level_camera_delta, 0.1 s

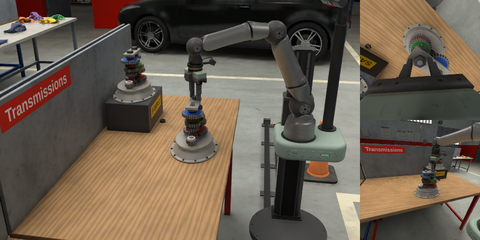R 58 619 1726, 0 100 0, 52 0 -85, 41. Camera 863, -1 39 92, 100 2 0

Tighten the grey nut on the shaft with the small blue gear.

R500500500500452500500
